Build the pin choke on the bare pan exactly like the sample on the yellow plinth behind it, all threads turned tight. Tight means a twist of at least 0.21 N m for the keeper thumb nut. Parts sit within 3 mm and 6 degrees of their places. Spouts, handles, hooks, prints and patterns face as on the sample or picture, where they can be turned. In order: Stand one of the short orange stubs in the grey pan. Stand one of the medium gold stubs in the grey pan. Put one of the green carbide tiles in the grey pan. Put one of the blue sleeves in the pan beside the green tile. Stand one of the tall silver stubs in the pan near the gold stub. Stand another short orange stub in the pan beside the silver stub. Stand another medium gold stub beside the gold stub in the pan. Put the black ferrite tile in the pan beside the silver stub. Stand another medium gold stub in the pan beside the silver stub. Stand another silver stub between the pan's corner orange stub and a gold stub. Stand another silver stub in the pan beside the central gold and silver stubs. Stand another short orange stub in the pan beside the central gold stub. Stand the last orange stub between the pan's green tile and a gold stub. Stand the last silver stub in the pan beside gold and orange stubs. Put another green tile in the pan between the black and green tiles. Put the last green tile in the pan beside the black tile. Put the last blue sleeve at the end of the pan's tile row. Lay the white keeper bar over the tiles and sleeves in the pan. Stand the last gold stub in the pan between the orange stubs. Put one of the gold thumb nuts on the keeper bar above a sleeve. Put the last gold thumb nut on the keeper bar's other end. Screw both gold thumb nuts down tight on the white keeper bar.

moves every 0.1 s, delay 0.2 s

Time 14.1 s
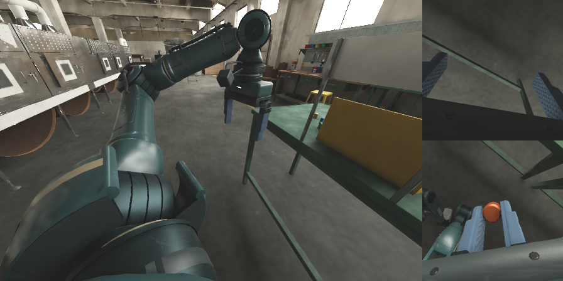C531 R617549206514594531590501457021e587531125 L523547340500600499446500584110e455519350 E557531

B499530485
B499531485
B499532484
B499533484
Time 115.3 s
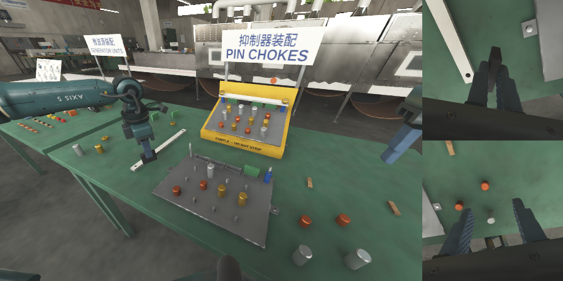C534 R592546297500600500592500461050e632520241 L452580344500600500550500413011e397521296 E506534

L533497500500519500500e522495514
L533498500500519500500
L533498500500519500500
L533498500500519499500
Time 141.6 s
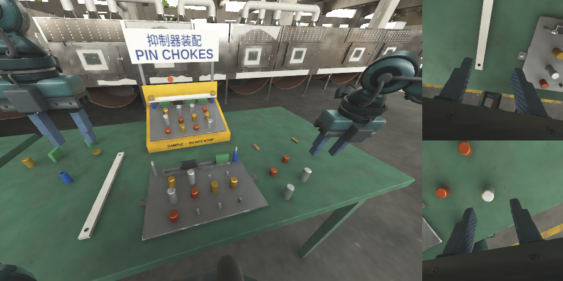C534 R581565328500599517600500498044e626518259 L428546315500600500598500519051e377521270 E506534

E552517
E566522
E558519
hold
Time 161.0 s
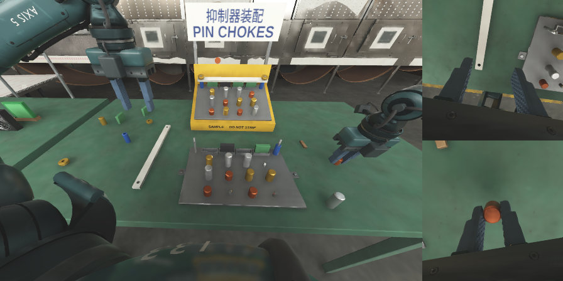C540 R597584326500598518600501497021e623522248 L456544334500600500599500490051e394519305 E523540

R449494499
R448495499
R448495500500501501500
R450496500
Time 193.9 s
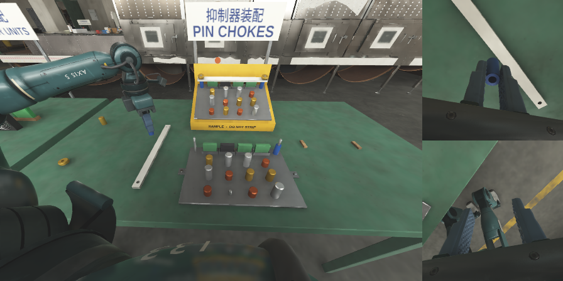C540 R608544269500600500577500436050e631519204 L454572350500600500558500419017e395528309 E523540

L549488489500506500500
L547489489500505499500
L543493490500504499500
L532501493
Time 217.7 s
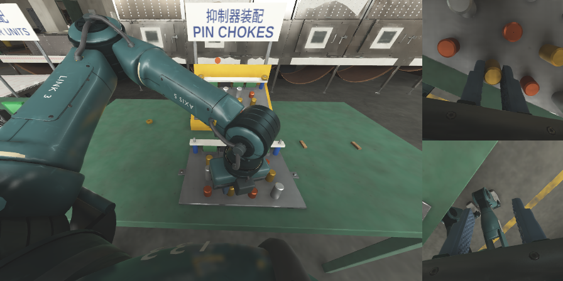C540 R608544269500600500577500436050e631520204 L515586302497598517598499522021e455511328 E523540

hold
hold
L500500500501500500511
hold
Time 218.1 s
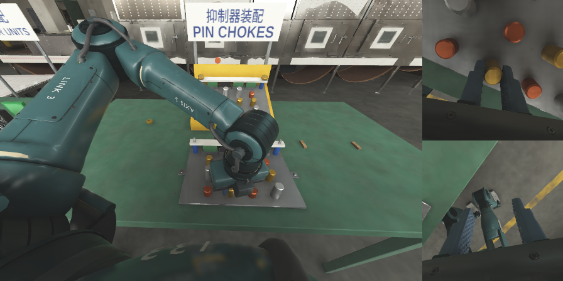C540 R608544269500600500577500436050e631520204 L515587302497598517598499522021e455512329 E523540

L500500500500500500500
hold
L500494500
L500483500
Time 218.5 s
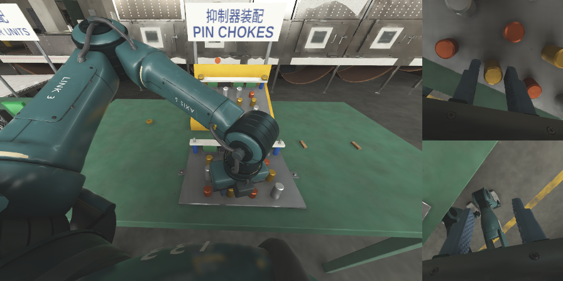C540 R608544269500600500577500436050e631520204 L515587302497598517598499522032e455512328 E523540

L497471504
L490463511499501500500
L481464520
L471477530498502500500
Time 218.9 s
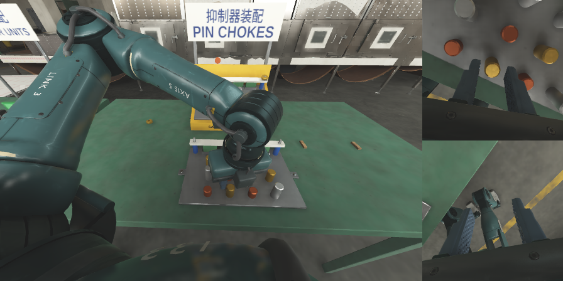C540 R608544269500600500577500436050e631520204 L513575304497599517598499521032e449507327 E523540

L466490536498503500514
L463498539498503500500
L463501539498503500500e453517489
L463503539498503500500
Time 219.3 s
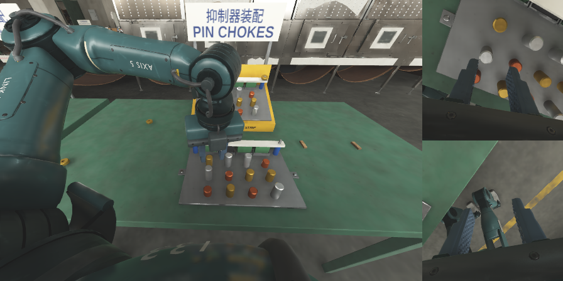C540 R608544269500600500577500436050e631520204 L499569319499599514598499518046e426513325 E523540

L463503540498504500500
L463503540498504500500
L463503540498503500500
L464503539498503500500
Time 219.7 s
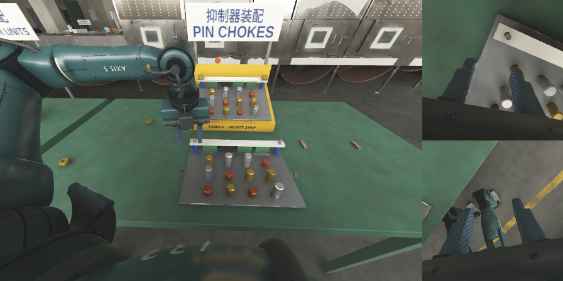C540 R608544269500600500577500436050e631520204 L482570336500599510599499513046e409521319 E523540

L464503539498504501500
L463503540498504501500
L464502540499504500500e491505493
L464502539499504500500e494502495
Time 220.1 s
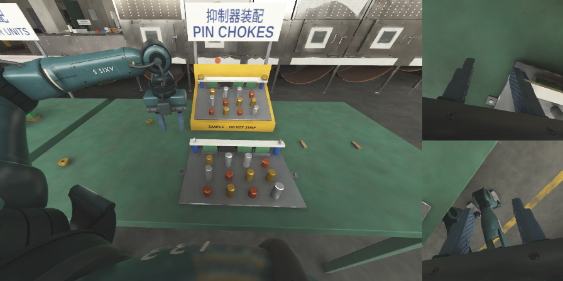C540 R608544269500600500577500436050e631520204 L465572354500600507600500507046e401527314 E523540

L464502539498503500500
L464503539498503500500
L464503540499503500500
L464503541499503500500
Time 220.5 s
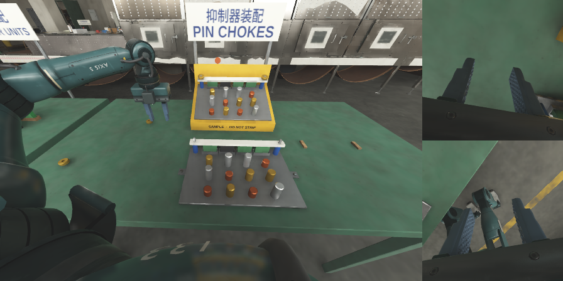C540 R608544269500600500577500436050e631520204 L449573371501600503600499502046e400528314 E523540

L466507539499503500500
L468512537499503501500
L474517531499503501500
L486520518
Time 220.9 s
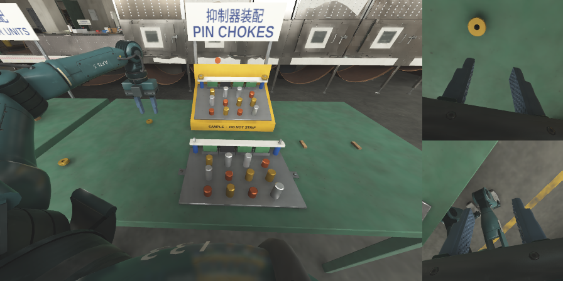C540 R608544269500600500577500436050e631520204 L432576388501600501600500498046e405529318 E523540

L495518508
L500509503
hold
hold
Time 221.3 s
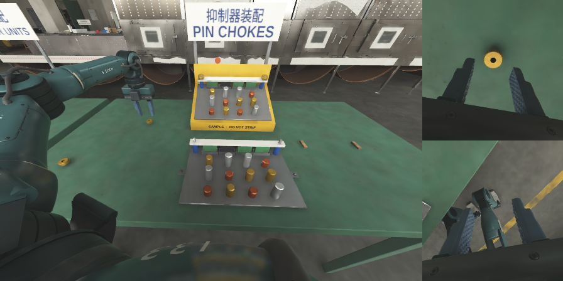C540 R608544269500600500577500436050e631520204 L428583393500600500600500497046e408531321 E523540

hold
hold
L500511500500500499496
L500522500e499505501
L499523500e499504500
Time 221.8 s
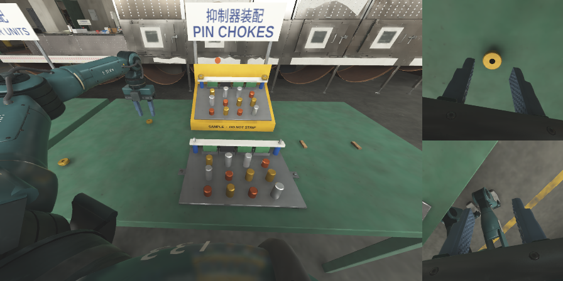C540 R608544269500600500577500436050e631520204 L428584393500600501600500497046e408532321 E523540

L500516500
L500509499
hold
hold
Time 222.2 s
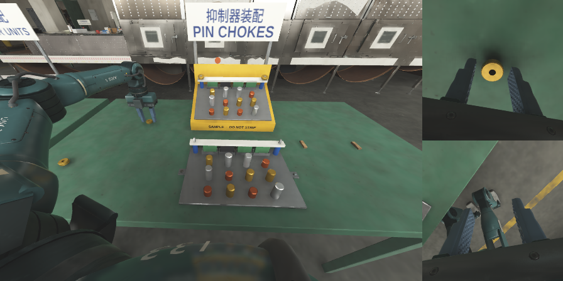C540 R608544269500600500577500436050e631520204 L428593393501600500600499497042e408534321 E523540

L500499500500500500460
L500499500500500500460
L500500501500500500461
hold
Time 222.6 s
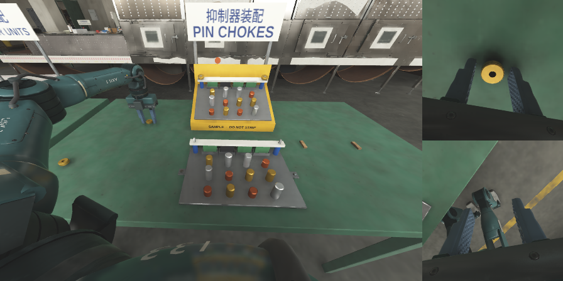C540 R608544269500600500577500436050e631520204 L428592393501600500600499497035e408534321 E523540

L500500500
hold
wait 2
L502489499
L507478497
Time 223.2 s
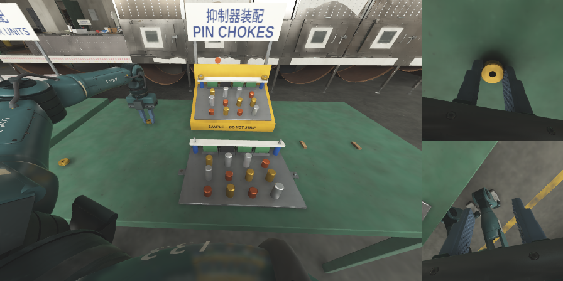C540 R608544269500600500577500436050e631520204 L428592393501600500600499497027e408534321 E523540

L521473491500502500500
L535475486
L542481483499502500500
L546487481499503500500
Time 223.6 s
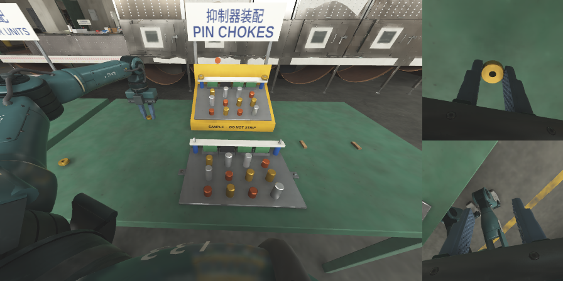C540 R608544269500600500577500436050e631520204 L435583390501600501600499495027e408530320 E523540

L549490480500503500500
L548492480500503500500e512492506
L548493480499503500500e516490507
L548493480499503500500
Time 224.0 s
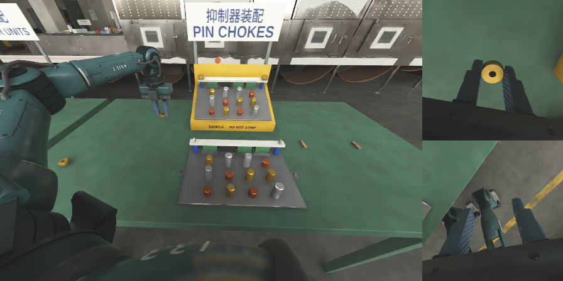C540 R608544269500600500577500436050e631520204 L458577381501600500600500491027e412527322 E523540

L548492480500503499500
L549492480500503499500
L549492480500503500500
L548492481500503500500
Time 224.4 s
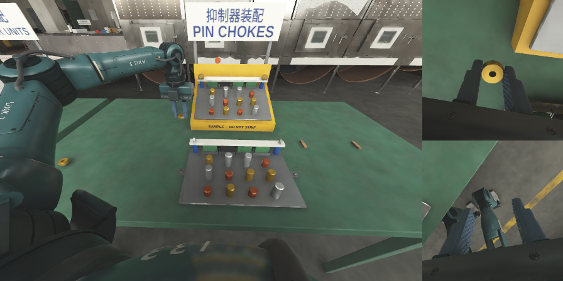C540 R608544269500600500577500436050e631519204 L477574373501600500599499487027e421524326 E523540

L548493481500503500500
L548493480500503500500e533490506
L548492480500503499500e535489505
L548492481500503499500
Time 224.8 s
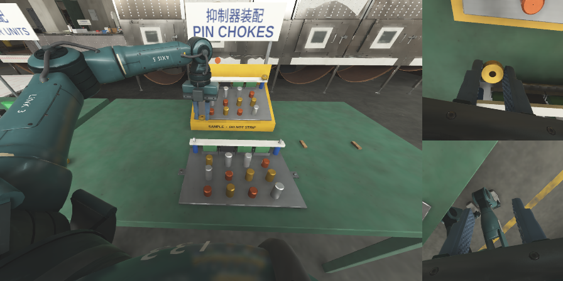C540 R608544269500600500577500436050e631520204 L499571365501600500598499482027e435520330 E523540

L549492480500503500500
L549492480500503500500
L548492481500503499500
L548493481500503500500
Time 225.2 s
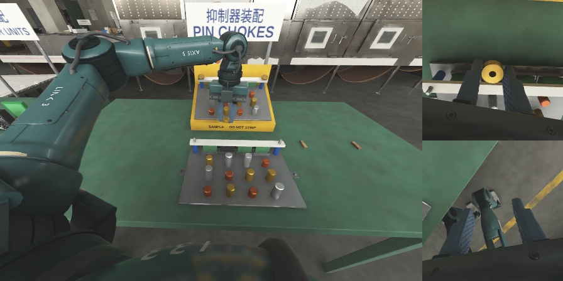C540 R608544269500600500577500436050e631520204 L520567356500600500597500478027e452517331 E523540

L547493481500503500500
L548493480500503500500
L547495481500502499500
L544498482500502499500
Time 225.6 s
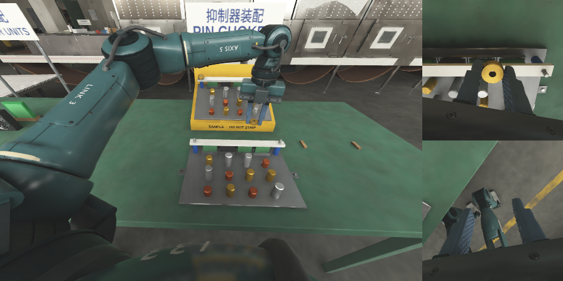C540 R608544269500600500577500436050e631520204 L544563346500600499596499473027e473516327 E523540

L532504487
L518509493
L507508498
L502503499
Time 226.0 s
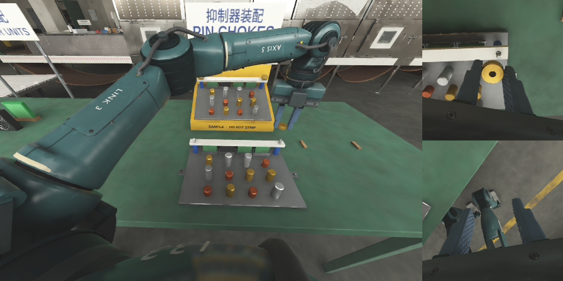C540 R608544269500600500577500436050e631520204 L558564341501600499596499471027e486517322 E523540

hold
hold
hold
L499502501
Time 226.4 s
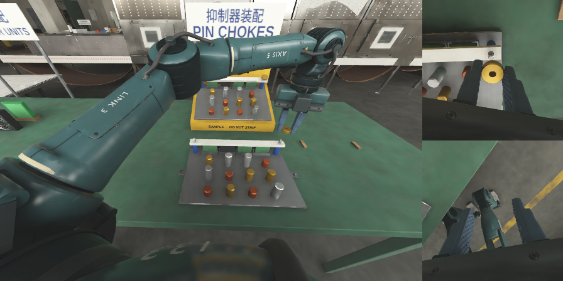C540 R608544269500600500577500436050e631520204 L559566340501600499596499471027e487518322 E523540

L498504501
L498505501
L499505500
L500505500
L500505500
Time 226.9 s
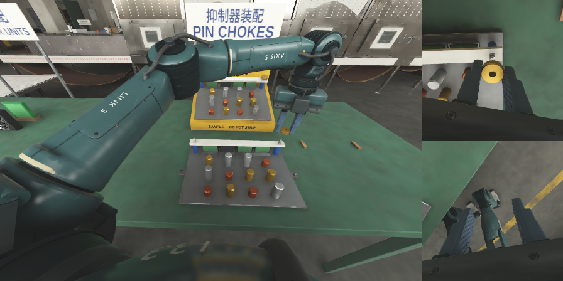C540 R608544269500600500577500436050e631520204 L559567341501600499596499471027e486518323 E523540

L500506500
L500506501
L500505501
L500505500
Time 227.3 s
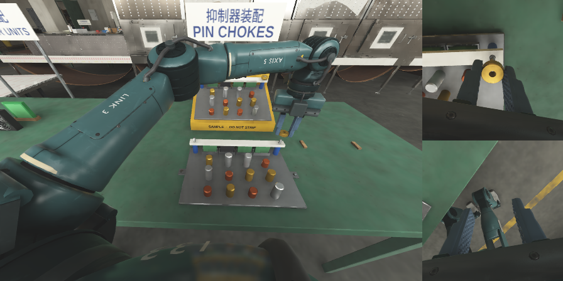C540 R608544269500600500577500436050e631520204 L559570341501600500596499471027e486520323 E523540

L500506499
L500506500
L500505500
L500505500
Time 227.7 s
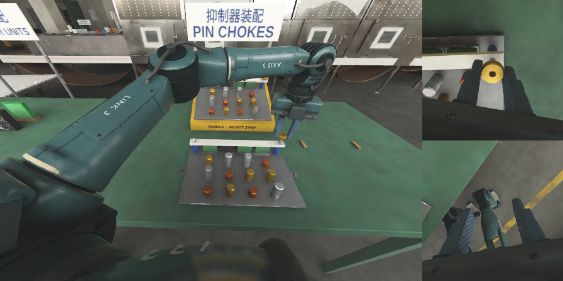C540 R608544269500600500577500436050e631520204 L559573341501600500596499471027e486521323 E523540

L500505500
L500505500
L500506500
L500506500
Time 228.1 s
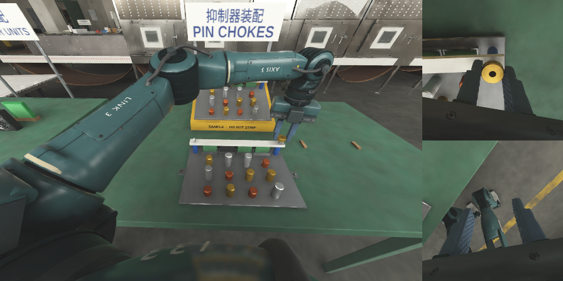C540 R608544269500600500577500436050e631520204 L559575341501600500596499471027e485522324 E523540

L500505500
L500500500
hold
hold
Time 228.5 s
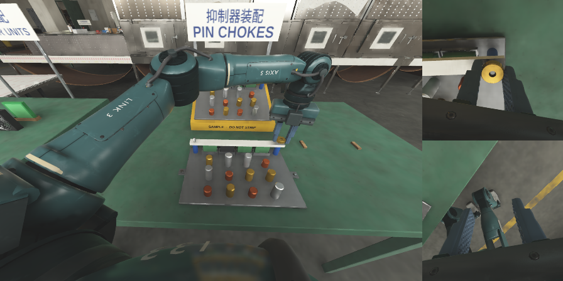C540 R608544269500600500577500436050e631520204 L559576341501600500596499471027e485522324 E523540

hold
hold
hold
L500500500500500500511
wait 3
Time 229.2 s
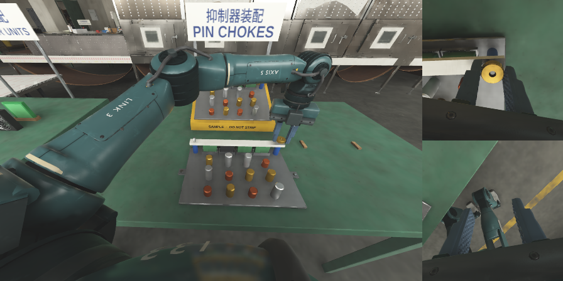C540 R608544269500600500577500436050e631520204 L559576341501600500596499471037e485522324 E523540

L499495500
L498484500
L488478500500499500500
L470482499500497500500
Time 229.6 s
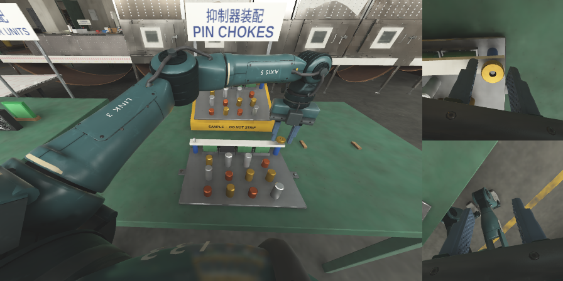C540 R608544269500600500577500436050e631520204 L558573341501600500596499471038e485521324 E523540

L454490498500496500500
L447497497500495501500
L446502497500494501508
L446504497500494500500
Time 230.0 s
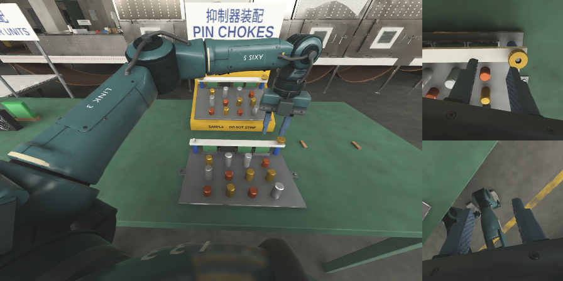C540 R608544269500600500577500436050e631520204 L544568340502600500597498475038e467516329 E523540

L445504497499494500500
L445504497499493501500
L445504497500493501500
L447504497500493501500
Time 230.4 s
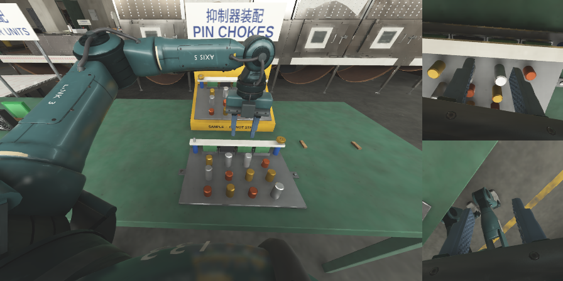C540 R608544269500600500577500436050e631520204 L520569338502600500599498485046e442517330 E523540

L447504498499492501500e450506487
L445504498499492501500e449506482
L445503497500492501500
L446503497500492501500
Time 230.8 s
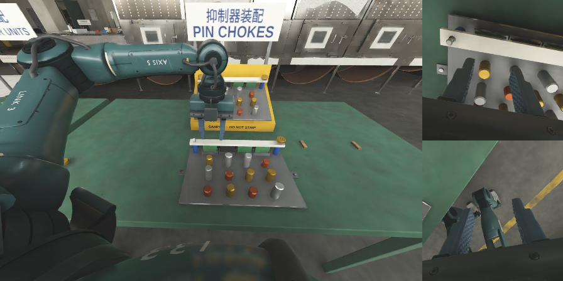C540 R608544269500600500577500436050e631520204 L496571337501600500600499496046e420520324 E523540

L446504497500492500500
L447504497500493500500
L447503497499493501500
L446503498499492501500
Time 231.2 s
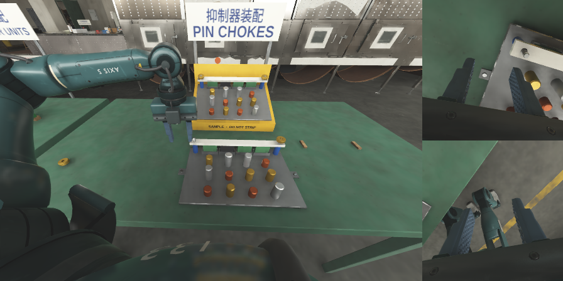C540 R608544269500600500577500436050e631520204 L473572335501600500600499508046e399527312 E523540

L446504498500492501500
L447504497500492501500
L447503497500492501500
L447503498500493501500
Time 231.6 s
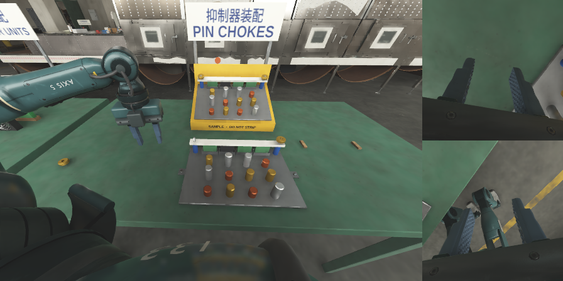C540 R608544269500600500577500436050e631520204 L449574334501600500598499520046e384537296 E523540

L446503498500493501500
L447503497500493500500e489522465
L447504497500493500500e491517466
L447504498500493500500e493507468
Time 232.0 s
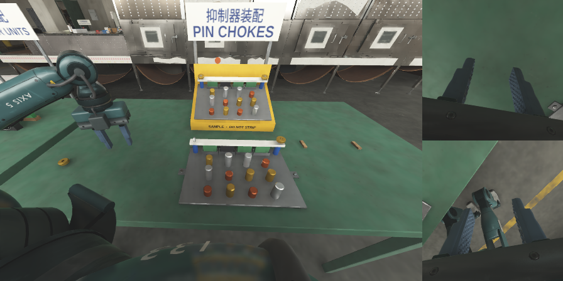C540 R608544269500600500577500436050e631519204 L425575333500600500595500531046e377547279 E523540

L448504498500494501500e494497470
L448504498500494501500e495492471
L448505498500494501500e496488473
L451508498500495500500e497482477
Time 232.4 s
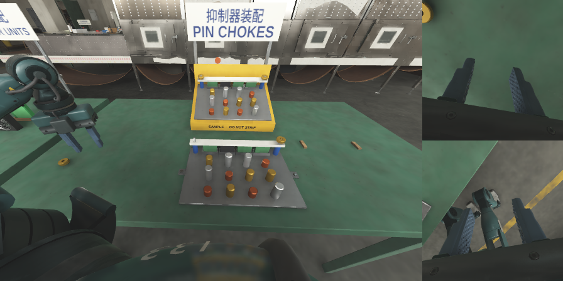C540 R608544269500600500577500436050e631519204 L401577331501600500592500540046e374547265 E523540

L458511498500496500500e498482482
L473513499e501488489
L486512500e500494494
L495507500
